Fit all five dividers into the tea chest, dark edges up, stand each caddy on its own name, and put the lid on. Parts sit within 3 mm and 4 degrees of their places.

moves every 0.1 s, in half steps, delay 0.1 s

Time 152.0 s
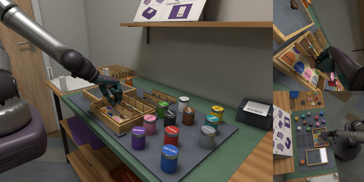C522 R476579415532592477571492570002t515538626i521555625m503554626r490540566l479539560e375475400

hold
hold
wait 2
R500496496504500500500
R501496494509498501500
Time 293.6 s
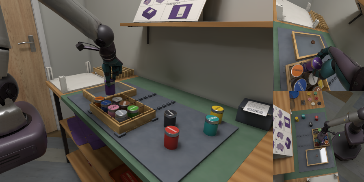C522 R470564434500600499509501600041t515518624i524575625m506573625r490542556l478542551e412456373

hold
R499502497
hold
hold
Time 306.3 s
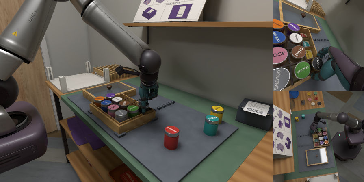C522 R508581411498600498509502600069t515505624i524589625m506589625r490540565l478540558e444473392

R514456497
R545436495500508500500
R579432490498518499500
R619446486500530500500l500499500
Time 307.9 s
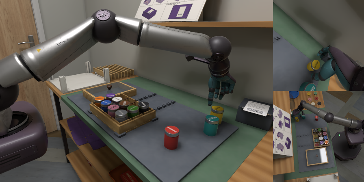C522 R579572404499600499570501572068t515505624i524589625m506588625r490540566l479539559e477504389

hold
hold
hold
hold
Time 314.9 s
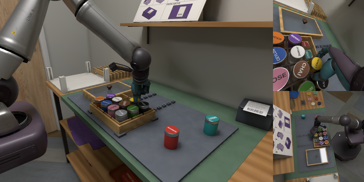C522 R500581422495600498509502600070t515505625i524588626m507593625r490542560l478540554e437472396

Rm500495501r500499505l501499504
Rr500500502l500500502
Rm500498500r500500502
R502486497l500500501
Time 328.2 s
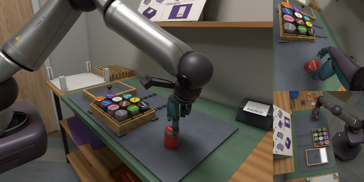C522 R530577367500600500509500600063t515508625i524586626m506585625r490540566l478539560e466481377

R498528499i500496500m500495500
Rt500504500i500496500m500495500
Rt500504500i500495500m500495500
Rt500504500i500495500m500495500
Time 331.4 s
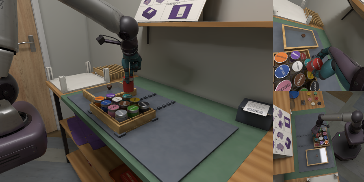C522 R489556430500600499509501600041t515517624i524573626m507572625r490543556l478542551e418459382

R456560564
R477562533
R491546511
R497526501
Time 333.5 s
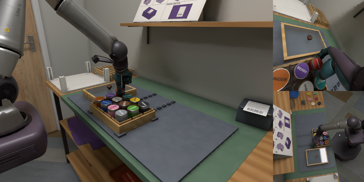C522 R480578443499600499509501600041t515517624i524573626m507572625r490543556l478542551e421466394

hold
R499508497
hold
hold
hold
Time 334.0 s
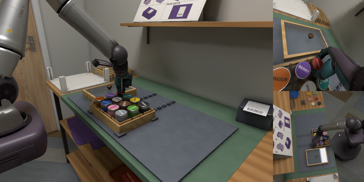C522 R480581443499600499509501600042t515516624i524574625m507573625r490543556l478542551e423467396

Rt501508499i500496499m500496499
Rt500501500i500501500m500500501
Rt500498500i500502500m500502500
Rt500496500i500504500m500504500
Rt500495500i500507500m500507499r500499502l500499501
Rt500497500i500505500m500508500r500500504l501497503
Rt501500500r500499504l500499504
Rt500501500m500501500r500498506l500499503
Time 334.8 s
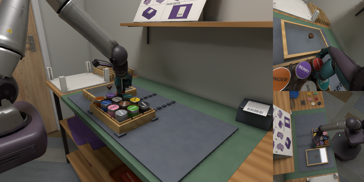C522 R480581443499600499509501600053t515512624i524580625m507580625r490542558l478541552e423467396

Rr500498505l501499506
Rt500501500r500500503
R501488498r500500502
R501470498r500500502
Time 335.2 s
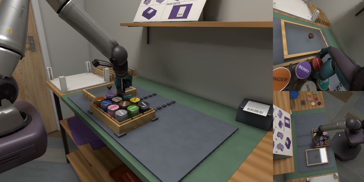C522 R480581443499600499509501600053t515513624i524580625m507581625r490541564l479539558e423467396

R494450506500492500500
R486436519500476500500
R472440537500460500500
R463458557502448501500
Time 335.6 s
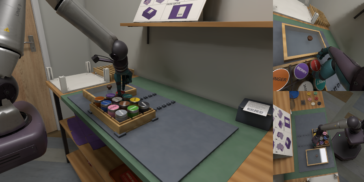C522 R479575444499600499505501600053t515513624i524580625m507581625r490541566l479539559e420465394

R454478568502440501500
R448492576502436501500
R448496576501436498500
R446498580503436499500
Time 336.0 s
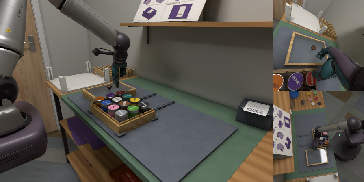C522 R473570455499600499474501597053t515513624i524580625m507581625r490541566l479539559e421467396

R447502578502440501500
R448508576502448501500
R457518563502462501500
R468526544502478501500
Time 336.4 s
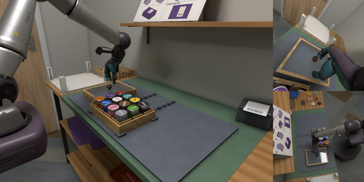C522 R465570468500600500444500583053t515513624i524580625m507581625r490541566l479539559e423472403

R483526524
hold
hold
hold
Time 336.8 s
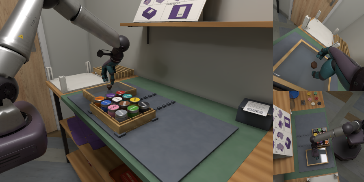C522 R461574474500600500436500577053t515513624i524580625m507581625r490541566l479539559e424476408

hold
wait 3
R498514499
R497530501499498497500
R497542501
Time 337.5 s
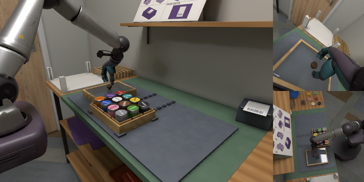C522 R461575474499600500436500577053t515513624i524580625m507581625r490541566l479539559e424476408

R498540499
R499526497
hold
R499504497
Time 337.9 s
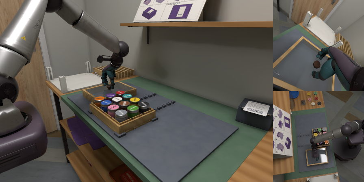C522 R460581474501600500435501576053t515513624i524580625m507581625r490541566l479539559e425479410

hold
hold
hold
Rt502516500i497489500m497489501
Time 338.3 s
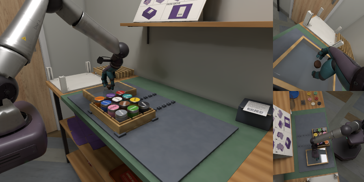C522 R460582474501600500435501576053t515513624i524580625m507581625r490541566l479539559e425479411

Rt502518500i497490501m497490501
Ri498490501m498489501
Ri499490499m500489499
Rt500508499
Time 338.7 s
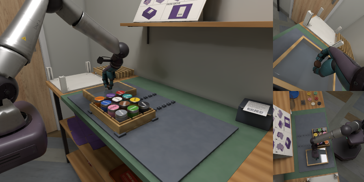C522 R461582474501600500435501576027t517527625i521569626m504569626r490541566l479539559e425479411

Rt500511499i500494499
Rt501515497i500491499m500492498
Rt501518496m500490498
Rt500520494m501487496
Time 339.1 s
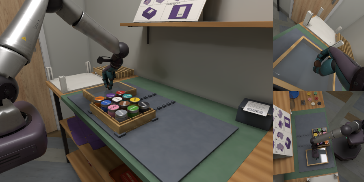C522 R460582474501600500435501576023t517528626i521566626m504565626r490541566l479539559e425479411

Rm501485494
Rt499520494m501484493
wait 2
R499480497
R499462497500502500500
R499436497502510501500
R500422496502518501500
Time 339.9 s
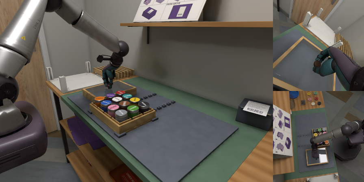C522 R460579474501600500436501577022t517528626i521565627m504564627r490541566l479539559e424479410

R502416492500530500500
R506420487500540500500
R508428479498548499500
R511436471500550500500
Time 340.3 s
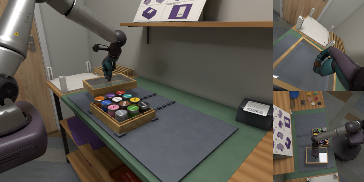C522 R461567473500600500449500586022t517528626i521565627m504564627r490541566l479539559e420472404

R513446463500550500500
R515454457500550500500
R517464454498552499500
R517472449498552499500
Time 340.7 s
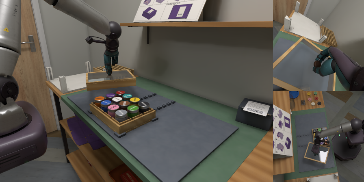C522 R463559468500600499475501597022t517528626i521565627m504564627r490541566l479539559e413465395

R520480449499552497500
R521486447501550498500
R521490447500550500500
R520494444498550499500
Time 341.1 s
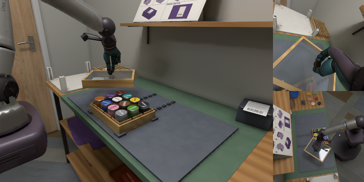C522 R466556460501600499504501600022t517528626i521565627m504564627r490541566l479539559e408461387

R519496446498550499500
R519496446498550499500
R520496444500552500500
R521496443500552500500
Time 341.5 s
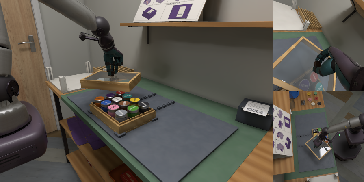C522 R469556452500600498531502595022t517528626i521565627m504564627r490541566l479539559e404458381

R522496441499552497500
R523496439499550497500
R524498438498550499500
R526498431498550499500e445512513
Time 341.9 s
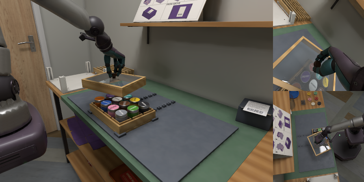C522 R473556443500600498557502582022t517528626i521565627m504564627r490541566l479539559e399457377

R529500422498544499500e448514520
R534500411498536499500e464508508
R537504405500524500500e498496485
R536512407500512500500
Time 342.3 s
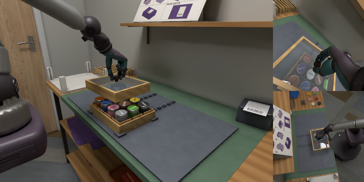C522 R478556431500600497575502567022t517528626i521565627m504563627r490541566l479539559e392458378

R529520426
R519524450
R510518473
hold
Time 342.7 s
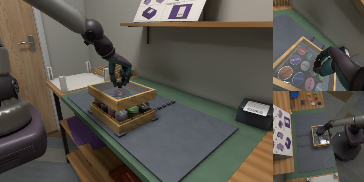C522 R482559420499600498577502564022t517528626i521565627m504563627r490541566l479539559e396456373

hold
hold
hold
hold
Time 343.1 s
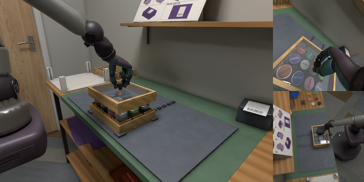C522 R482560419500600497577502564022t517528626i521565627m504563627r490541566l479539559e398456373

hold
R501504498501500503500
R503510499500498504500
R502520501
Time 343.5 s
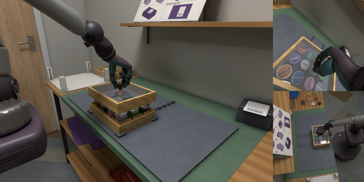C522 R482561419499600497577502564022t517528626i521565627m504563627r490541566l479539559e398456373

R502526504
R501532503
R500532500
R499530497
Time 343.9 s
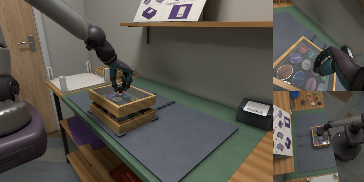C522 R483565420498600497576504565022t517528626i521565627m504563627r490541566l479539559e401456375

R500524496
R499516497
R500508496
R499504494
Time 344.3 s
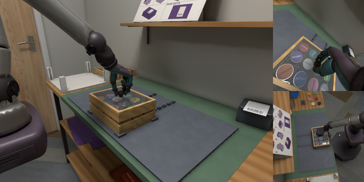C522 R483569419498600497576504565022t517528626i521565627m504563627r490541566l479539559e404457377

R499500490
R498500487
R498500487
R500502488502500501500
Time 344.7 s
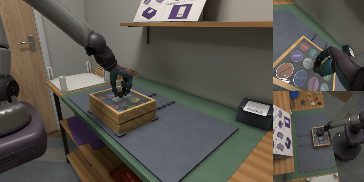C522 R482570418498600497576504565022t517527626i522565627m504563627r490541566l479539559e405456377

R500502493503500499500
R499502494504500500500
R499504497504500498500
hold
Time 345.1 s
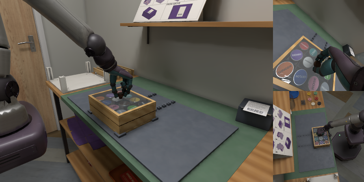C522 R482570418498600499576503565022t517527626i522565627m504563627r490541566l479539559e406456375

R500504500503500499500
R500506500
R500506500
hold
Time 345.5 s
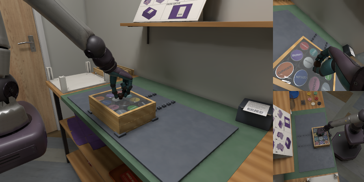C522 R482571418498600500576501565022t517527626i521564627m504563626r490541566l479539559e408456374

R498504499
hold
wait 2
R499504497t497504499i500495499m500499499
Rt499501500i500498500m500499500
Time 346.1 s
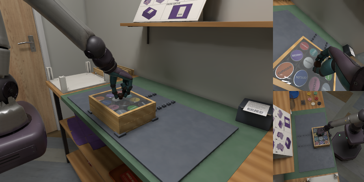C522 R483571418498600500576501565022t517527626i521564627m504563626r490541566l479539559e408456375

Rt500499500i500501500m500501500
Rt500498500i499504500m500503500
Rt500496500i499506500m500505500
Rt499487499i500515499m501515499
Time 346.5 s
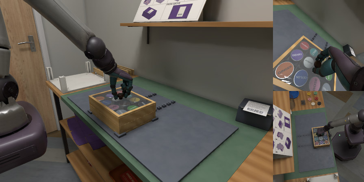C522 R483572418498600500576501565027t517524626i521566627m503566626r490541566l479539559e409456375

Rt499479498i501523498m501524499
Rt499483499i502518499m502519499
Rt499491499
hold
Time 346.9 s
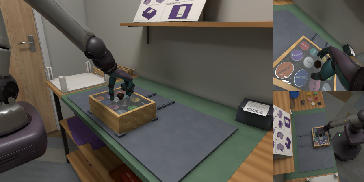C522 R482572418498600500576501565069t516505625i522589625m505588625r490541566l479539559e409456375

Ri501500500m501500500
Rm501500500
R498494499
R498478499
R498458499e477492469
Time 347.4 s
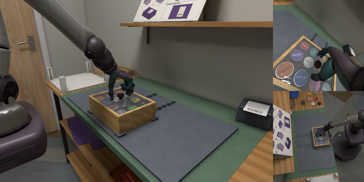C522 R482572418498600500576501565070t515504624i524589626m506589625r490541566l479539559e409456375

R498442496e470488453
R495436492
R494436491
R492438490
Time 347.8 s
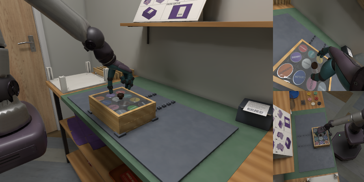C522 R482563418498600500576501565070t515504624i524589626m506589625r490541566l479539559e404454369

R490444489
R488450485
R486454484
R486454484e433512513
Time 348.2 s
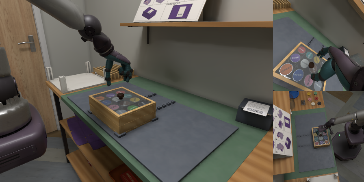C522 R480555416498600500576501565070t515504624i524589626m506589625r490541566l479539559e399453361

R485454486e427518528
R483450485e420522538
R480448483e417528543
R481452481e426528539
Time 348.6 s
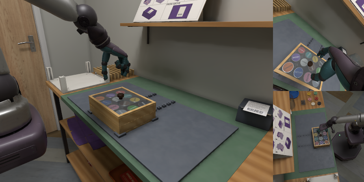C522 R478547414498600500576501565070t515504624i524589626m506589625r490541566l479539559e388456364

R487468487e453522527
R493484493
hold
hold
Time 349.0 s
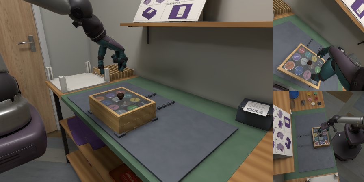C522 R476542413498600500576501565070t515504624i524589626m506589625r490541566l479539559e379459369

hold
hold
hold
hold
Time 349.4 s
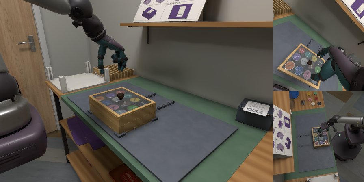C522 R476542413498600500576501565070t515504624i524589626m506589625r490541566l479539559e378460369

hold
hold
hold
hold
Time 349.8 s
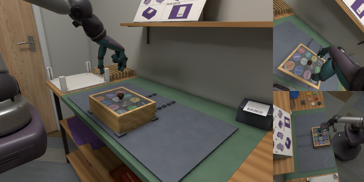C522 R476542413498600500576501565070t515504624i524589626m506589625r490541566l479539559e378460369

done
